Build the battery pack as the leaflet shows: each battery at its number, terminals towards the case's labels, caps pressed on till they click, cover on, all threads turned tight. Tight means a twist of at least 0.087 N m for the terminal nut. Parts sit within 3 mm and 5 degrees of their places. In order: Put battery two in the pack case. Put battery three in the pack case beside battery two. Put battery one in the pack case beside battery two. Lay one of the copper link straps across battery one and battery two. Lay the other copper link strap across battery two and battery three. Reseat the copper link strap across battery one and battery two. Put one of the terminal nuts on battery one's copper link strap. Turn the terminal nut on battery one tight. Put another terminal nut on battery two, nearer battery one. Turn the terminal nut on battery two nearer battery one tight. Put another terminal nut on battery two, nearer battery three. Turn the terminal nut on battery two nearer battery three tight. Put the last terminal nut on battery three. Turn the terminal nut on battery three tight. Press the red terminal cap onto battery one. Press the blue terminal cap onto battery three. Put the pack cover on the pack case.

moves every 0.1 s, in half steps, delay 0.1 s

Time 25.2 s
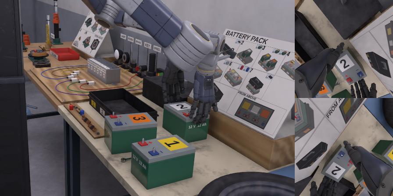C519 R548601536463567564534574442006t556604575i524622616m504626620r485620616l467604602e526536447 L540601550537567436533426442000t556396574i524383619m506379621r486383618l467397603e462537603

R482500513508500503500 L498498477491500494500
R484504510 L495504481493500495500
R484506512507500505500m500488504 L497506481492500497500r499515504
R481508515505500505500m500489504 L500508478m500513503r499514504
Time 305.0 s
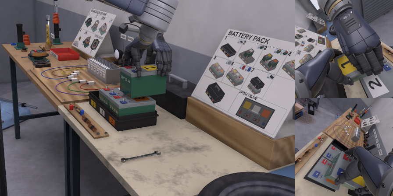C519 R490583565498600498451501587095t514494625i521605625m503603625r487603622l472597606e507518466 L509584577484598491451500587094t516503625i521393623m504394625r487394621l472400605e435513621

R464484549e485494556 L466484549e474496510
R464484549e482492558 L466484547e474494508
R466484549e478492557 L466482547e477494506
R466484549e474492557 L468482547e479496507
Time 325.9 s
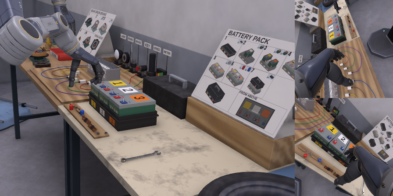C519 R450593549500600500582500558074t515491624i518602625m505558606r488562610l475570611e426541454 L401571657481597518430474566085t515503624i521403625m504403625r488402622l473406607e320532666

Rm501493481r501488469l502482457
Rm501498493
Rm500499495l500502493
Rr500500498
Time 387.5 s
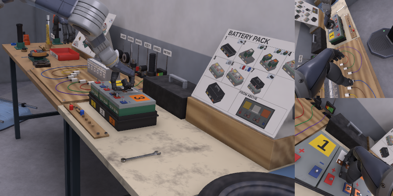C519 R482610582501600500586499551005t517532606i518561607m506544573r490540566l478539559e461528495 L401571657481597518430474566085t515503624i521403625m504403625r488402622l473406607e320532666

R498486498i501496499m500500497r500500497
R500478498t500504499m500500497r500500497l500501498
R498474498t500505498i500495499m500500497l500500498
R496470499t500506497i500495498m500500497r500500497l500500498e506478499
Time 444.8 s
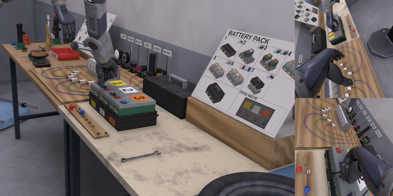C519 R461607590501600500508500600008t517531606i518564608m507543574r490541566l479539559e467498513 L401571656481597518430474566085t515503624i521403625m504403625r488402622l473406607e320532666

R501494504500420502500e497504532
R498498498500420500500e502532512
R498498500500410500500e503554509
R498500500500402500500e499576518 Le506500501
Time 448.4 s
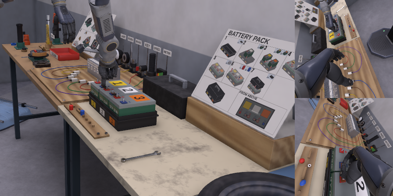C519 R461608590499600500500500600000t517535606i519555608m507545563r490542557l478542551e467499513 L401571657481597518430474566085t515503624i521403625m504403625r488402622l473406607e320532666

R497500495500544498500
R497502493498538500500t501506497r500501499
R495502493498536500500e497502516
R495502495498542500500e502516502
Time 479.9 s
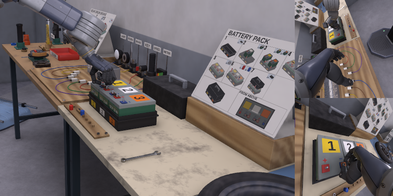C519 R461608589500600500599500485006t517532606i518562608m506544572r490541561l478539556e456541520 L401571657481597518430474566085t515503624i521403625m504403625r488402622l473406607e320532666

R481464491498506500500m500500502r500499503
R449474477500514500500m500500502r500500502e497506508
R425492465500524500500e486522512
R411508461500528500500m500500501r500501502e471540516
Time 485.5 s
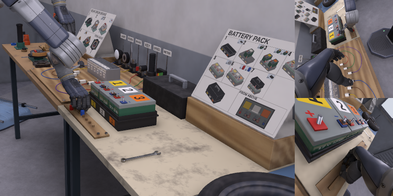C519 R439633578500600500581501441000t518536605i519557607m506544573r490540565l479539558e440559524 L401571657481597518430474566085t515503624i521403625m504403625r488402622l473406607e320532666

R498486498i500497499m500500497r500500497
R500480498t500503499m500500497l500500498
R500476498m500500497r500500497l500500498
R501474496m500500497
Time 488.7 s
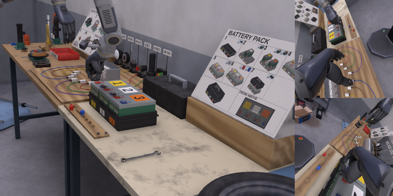C519 R453601580500600501434499575000t518536606i519556607m506545564r490542557l478541552e466492512 L401571657481597518430474566085t515503624i521403625m504403625r488402622l473406607e320532666

R520500499500424500500e503566529
R520500499498422500500e495550554 Le504498501
R518500501500422500500e491546565
R518500503500422500500e484534570
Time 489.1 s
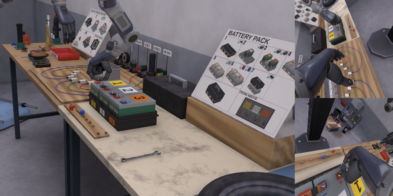C519 R458601580500600500403500525000t518536606i519556607m506545564r490542557l478541552e467505519 L401571656481597518430474566085t515503624i521403625m504403625r488402622l473406607e320532666

R518500501500422500500
R518498501500424500500
R514500500498434500500
R512502502500446498500
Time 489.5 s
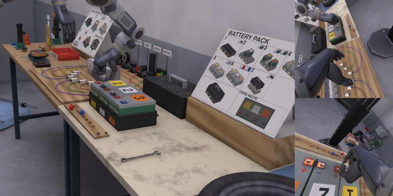C519 R463601581499600501406499467000t518536606i519556607m506545564r490542557l478541552e463510534 L401571657481597518430474566085t515503624i521403625m504403625r488402622l473406607e320532666

R506512499500464498500
R503520496500482500500t500502499i500498500m500500501r500500501l500500501
R501514496500494500500m500499502r500499502l500499502
Rm500499503
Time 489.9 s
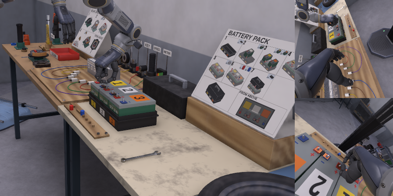C519 R465604581499600500419499442000t518536606i519556608m507545564r490542557l478541552e459513542 L401571657481597518430474566085t515503624i521403625m504403625r488402622l473406607e320532666

R498498498500500498500r500499502l501499502
hold
hold
R498500502492500499500
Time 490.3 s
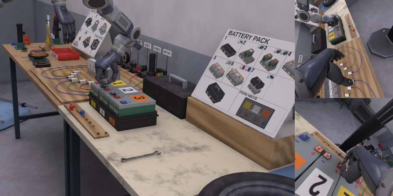C519 R465604581500600500419500441000t518537606i518556608m507544567r490541560l479540554e459513542 L401571657481597518430474566085t515503624i521403625m504403625r488402622l473406607e320532666

R497500506484500499500
R495502505484500499500
R496504501488500500500
R498506498
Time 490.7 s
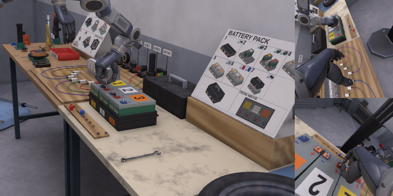C519 R465604582500600491419495441000t518537606i518556608m507544567r490541560l479540554e455516548 L401571657481597518430474566085t515503624i521403625m504403625r488402622l473406607e320532666

R499510496
R499510496
R498510498e494520501
R498506498
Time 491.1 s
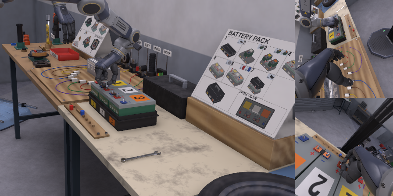C519 R465606582500599489419493441000t518537606i518556608m507544567r490541560l479540554e453519550 L401571657481597518430474566085t515503624i521403625m504403625r488402622l473406607e320532666

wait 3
Rt499500500i500499500
Rt500498500i500502500
Rt500497500i500503500
Rt500495501i499505500
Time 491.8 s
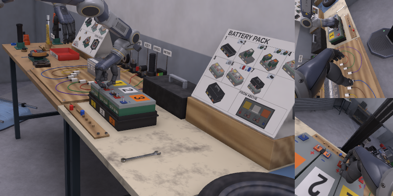C519 R465607582500599489419493441000t518537605i518557608m507544567r490541560l479540554e453521550 L401571657481597518430474566085t515503624i521403625m504403625r488402622l473406607e320532666

Ri499505500m500500501r500500501
Rt500497501m500500503r500500502l500500502
Rm500500505r500499504
R499498494506494499500t500499500m500500505r500499504
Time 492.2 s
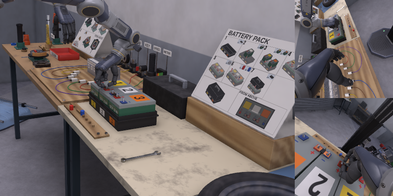C519 R465607582500599489419493441005t518533606i518563608m507544568r490541561l479540555e453521550 L401571657481597518430474566085t515503624i521403625m504403625r488402622l473406607e320532666

R504500490518486501500t500499500l500500502
R504500488520484501500i500500499m500500502r500500502
R501500492512492502500l500500502
R498500498504498501500r500500501
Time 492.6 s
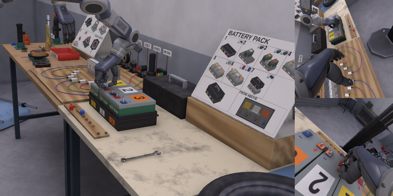C519 R465608582500600498424499435007t518532606i518563608m507543573r490540565l478540557e457517544 L401571657481597518430474566085t515503624i521403625m504403625r488402622l473406607e320532666

R498502498
R498500498
Rl501499501
hold
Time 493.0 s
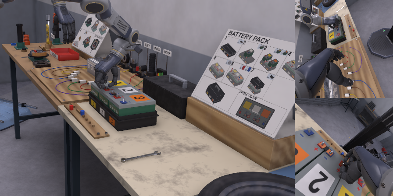C519 R465608582500600500425500434007t518532606i518563608m507543574r490540566l478540559e458517544 L401571657481597518430474566085t515503624i521403625m504403625r488402622l473406607e320532666

Rt500505500i501495500
hold
hold
Ri500495500
Rt499499500i500495500
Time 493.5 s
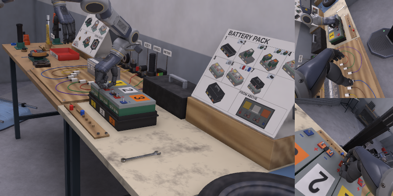C519 R465608582500600500425500434000t518536606i519558608m507543574r490540566l479539559e458517544 L401571657481597518430474566085t515503624i521403625m504403625r488402622l473406607e320532666

Rt500497499i500499499
Rt500500499i501498498m500500499r500500498l500500499
Rt501503498i501496497m500500497r500500497l500500497
R500500498500522500500l501500497
R500500498500562500500t501505498i501494497m500500497r500500497
R502500498500590500500t500504499m500500497r500500497l501501497
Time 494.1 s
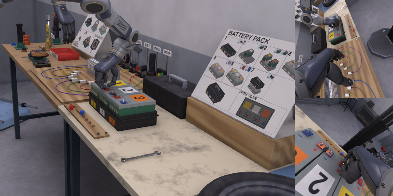C519 R465608582500600500421500439000t518536605i519557607m507543571r490540563l479539557e458517543 L401571657481597518430474566085t515503624i521403625m504403625r488402622l473406607e320532666

R502500498500600500500m500500497
R502500498502600500500m500500497r500500497
R502500498502600500500m500500497r500500497l500500498
R503500496500600500500m500500497l500500498
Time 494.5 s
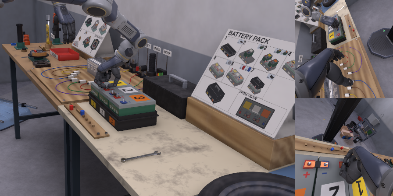C519 R466608582500600500401500516000t518536605i519557607m507544567r490540560l479540554e465518520 L401571657481597518430474566085t515503624i521403625m504403625r488402622l473406607e320532666

R503500496500600500500e508482404
R501500496500600498500i501494497m500500497r499501498l500501498
R501500496500600498500
R501500496502600500500
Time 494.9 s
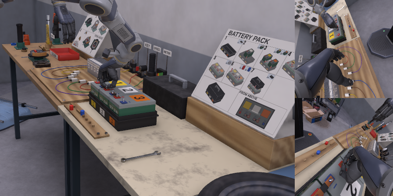C519 R466608582500600499432501573000t518536605i519557607m507544565r490540558l479540552e466514505 L401571657481597518430474566085t515503624i521403625m504403625r488402622l473406607e320532666

R498500498502600500500m500502499r500502499l500501499
R498500498502582500500
R498500498502552500500
R498500498500532500500
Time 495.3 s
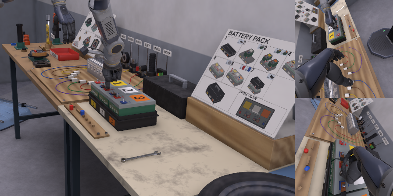C519 R467608581500600500496500600000t518536605i519557608m507545563r490542556l478542551e467501502 L401571656481597518430474566085t515503624i521403625m504403625r488402622l473406607e320532666

R498500498500526500500
R498500500500526500500e498476534
R498500500500526498500e499488528
R498500498498526498500e499496516
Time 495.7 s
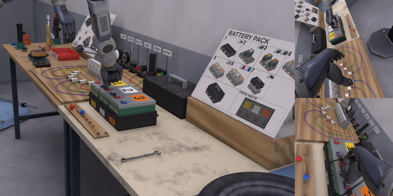C519 R467608581499600501520500598000t518536605i519557608m507546563r490542556l478542551e467494509 L401571657481597518430474566085t515503624i521403625m504403625r488402622l473406607e320532666

R498500498500534500500t501506498i501494497r500501500
R498500500502560500500e501510518
R498502500500586500500e505540507
R498502498498596500500e505586483
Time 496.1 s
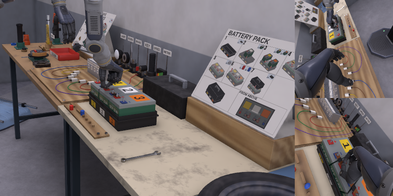C519 R467608581500600501549499587000t517535605i519556608m507546563r490543556l478542551e467494512 L401571657481597518430474566085t515503624i521403625m504403625r488402622l473406607e320532666

R496502497498598500500e498620475
R496502497500600502500
R496504499500600502500
R496504499500600500500e482568562
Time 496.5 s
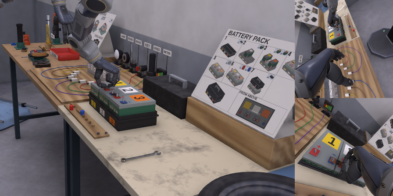C519 R466608580500600500595500531000t518536606i519556608m507546563r490543556l478542551e466515510 L401571657481597518430474566085t515503624i521403625m504403625r488402622l473406607e320532666

R496502501500600498500
R498504502500600498500e475550567
R498504502500592500500e478532561
R498502500500554500500
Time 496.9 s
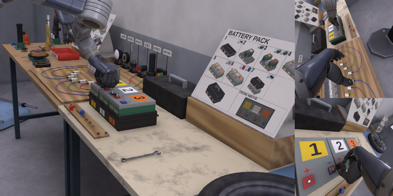C519 R466608580500600500586500449000t518536605i519556608m507546563r490543556l478542551e461529526 L401571657481597518430474566085t515503624i521403625m504403625r488402622l473406607e320532666

R500502500500518500500
hold
hold
Rt500504499i500496498
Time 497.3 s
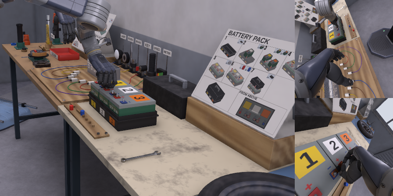C519 R465608580500600499577500436000t518536606i519556608m507546563r490543556l478542551e460529527 L401571657481597518430474566085t515503624i521403625m504403625r488402622l473406607e320532666

Rt500501500i500499500
Rt500499500i500501500
Rt500497500i500502500
R500502500t500495501i500504500
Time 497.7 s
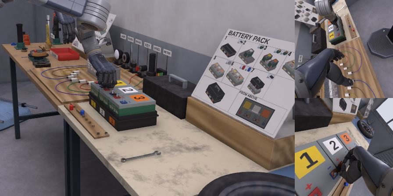C519 R465608580500600499577500436000t518536606i519557608m507546563r490543556l478542551e460529528 L401571657481597518430474566085t515503624i521403625m504403625r488402622l473406607e320532666

Ri500504500
Rt500498500i500504500m500500501r500500501l500500501
Ri499503500m500499505r500498503l500499503
R500498498502490500500m500498507r500497504l501497504
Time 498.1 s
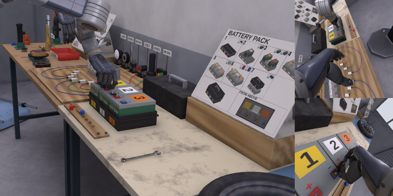C519 R465608580500600499577500436007t518531606i519561608m507546563r490543556l478542551e460530528 L401571657481597518430474566085t515503624i521403625m504403625r488402622l473406607e320532666

R502496498502454500500m500498507r500497504l500499504e514476476
R504492499502416498500t500500501m500499506r500499506l500499503
R503492496500400498500m500500505l500500502e526446443
R501494496500400500500l500500502e522440441
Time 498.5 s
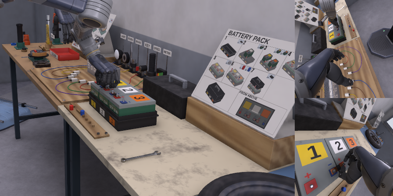C519 R466607581500600500594500466007t518531606i518563608m507543571r490540562l478540555e463525522 L401571657481597518430474566085t515503624i521403625m504403625r488402622l473406607e320532666

R500496498500400500500r500500502e516438438
R500498500502400500500l500500502
R500500500502398502500e503454430
R500498500500398500500e502440452
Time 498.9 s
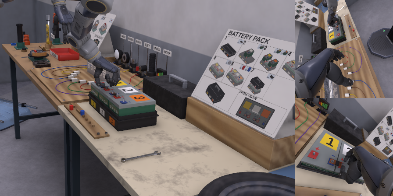C519 R466607581500600500591500541007t518531607i518563608m507543574r490540565l478540557e467512509 L401571657481597518430474566085t515503624i521403625m504403625r488402622l473406607e320532666

R502498500502400500500l501500501
R502498502502400500500
R502498502502400500500
R501496504502398500500l500500501
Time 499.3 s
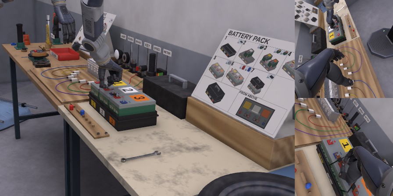C519 R466607581500600499536500593007t518531607i518563608m507543574r490540566l479539559e467499504 L401571656481597518430474566085t515503624i521403625m504403625r488402622l473406607e320532666

R499496506502398502500e500492547
R499496504502400502500e502526523
R498498500500400500500e504556513
R498500500500400500500e501574518 Le504502501
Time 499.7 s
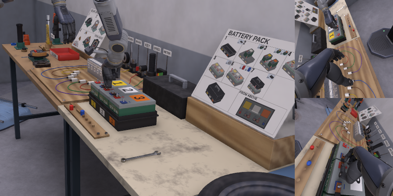C519 R466607582500600501460499592007t518531607i518563608m507543574r490540566l479539560e467496512 L401571657481597518430474566085t515503624i521403625m504403625r488402622l473406607e320532666

R498500500498400500500e497584532
R498500500498400500500e490572559
R498502500498400500500
R496502501500398500500
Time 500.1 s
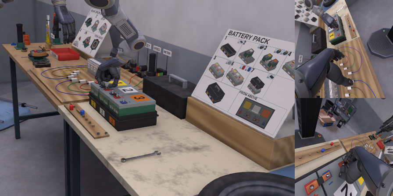C519 R466607581501600500408500538007t518531607i518563608m507543574r490540566l479539560e466511518 L401571656481597518430474566085t515503624i521403625m504403625r488402622l473406607e320532666

R493504503500398502500e468534598
R493506503500410502500
R494504501500446500500
R496500499
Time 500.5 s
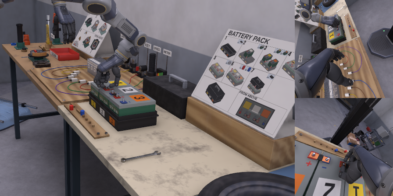C519 R466608581499600500406500466007t518531607i518563608m507543574r490540566l479539560e461517537 L401571657481597518430474566085t515503624i521403625m504403625r488402622l473406607e320532666

hold
hold
hold
hold
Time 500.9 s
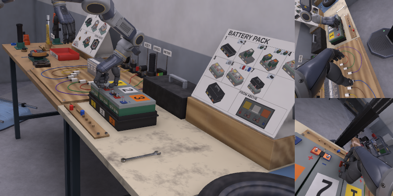C519 R466608582500600500409500458007t518531607i518563608m507543574r490540566l479539560e460517539 L401571657481597518430474566085t515503624i521403625m504403625r488402622l473406607e320532666

hold
R496500499
hold
hold
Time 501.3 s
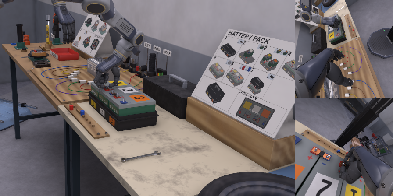C519 R465608582500600500409500459007t518531607i518563608m507543574r490540566l479539560e460517539 L401571657481597518430474566085t515503624i521403625m504403625r488402622l473406607e320532666

Ri500499500
Rt500505500i501495500
hold
Ri500495500
Rt500499500i500495500
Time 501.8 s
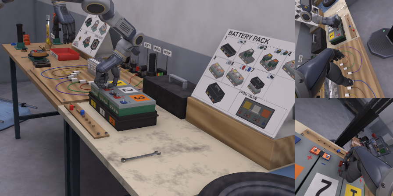C519 R465608582500600500409500459001t518535607i519559608m507543574r490540566l479539560e460517539 L401571657481597518430474566085t515503624i521403625m504403625r488402622l473406607e320532666

Rt500497499i500495500
Rt500499499i500498499
Rt501502498i501497497m500500498r500501498l500500498
Rt501506497i501496496m500500497r500500497
R500500498500524500500l501500497
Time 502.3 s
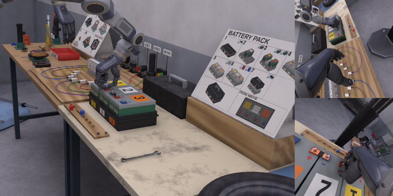C519 R465608582500600500409500459001t518534606i519556608m507544574r490540565l479539559e460517539 L401571657481597518430474566085t515503624i521403625m504403625r488402622l473406607e320532666

R500498498500562500500t500505498i501494497m500500497r500500497
R503498496500586500500m500500497r500500497l501501498
R503498496500592500500m500500497r500500497l501500498
R501498496502594500500i501494497m500500497r500500497l500500498
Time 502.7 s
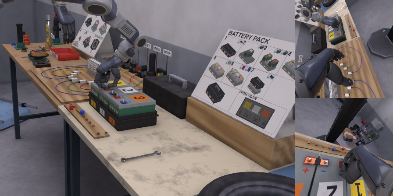C519 R466608582500600500400500497000t518536605i519556607m507544570r490540562l479540556e463517530 L401572657481597518430474566085t515503624i521403625m504403625r488402622l473406607e320532666

R501498496502594500500m500500497l500500498
R501498496500594500500m500500497r500501497l500500498
R499498496500594500500
R499498496502594500500m500500497l500501498
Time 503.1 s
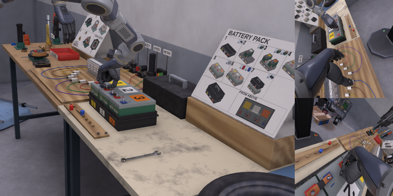C519 R466608582500600499422501563000t517536605i519556608m507544566r491540559l479540554e466514509 L401571657481597518430474566085t515503624i521403625m504403625r488402622l473406607e320532666

R499500496502594500500
R496500497502592500500m500501498r499501499
R494498499502592500500
R494498497500576500500r499501499l500501499
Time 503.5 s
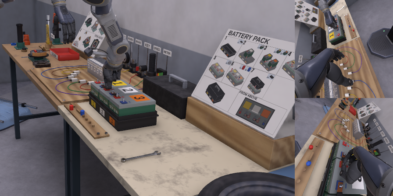C519 R467608581500600500482500598000t517536605i519555608m507544563r490541557l479541552e467505500 L401571656481597518430474566085t515503624i521403625m504403625r488402622l473406607e320532666

R496498499500550500500e499456555
R496498499500534498500
R496498497500530498500r500502499e499494518
R496500499500530500500
